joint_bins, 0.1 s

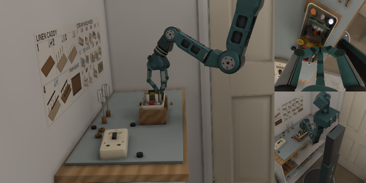R joints 24 10 111 12 -83 165, 454 -144 135, -1 0 -100, -99 11 1, 7, tips 0 -12 152, 10 6 152, -10 6 153. Torso joints 838. Base. Camera 365 1368 527, 12 -96 -25, -99 -10 -8

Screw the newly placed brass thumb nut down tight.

135 133 122 155 112 88 13 128 128 128 128 128 128 128 128 127 128 128 128 128
